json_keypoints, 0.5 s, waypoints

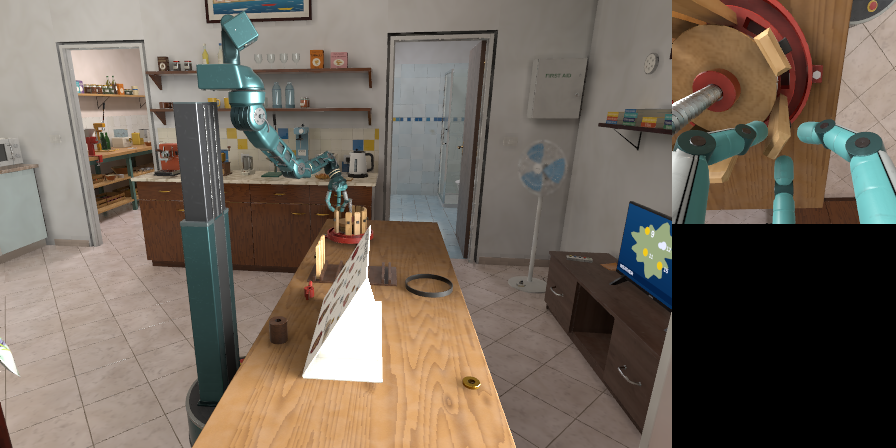R 373 432 141, -1 2 -100, -83 56 2, 32, tips 0 -26 152, 20 12 152, -20 11 152. Base. Camera 530 -1554 635, -8 96 -28, 100 8 0
{"arm": {"points": [374.0, 429.9, 261.4, 394.1, 417.9, 140.9, 351.3, 446.6, 141.9], "thumb": [0.0, -26.0, 152.2], "index": [20.2, 11.7, 152.2], "middle": [-19.9, 11.5, 151.8]}, "base": [0.0, 0.0, 0.000]}

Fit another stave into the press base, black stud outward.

{"arm": {"points": [374.4, 430.4, 280.7, 399.6, 415.0, 160.1, 346.6, 450.6, 161.4], "thumb": [0.0, -31.6, 152.2], "index": [27.4, 15.3, 152.3], "middle": [-27.2, 15.7, 152.0]}}
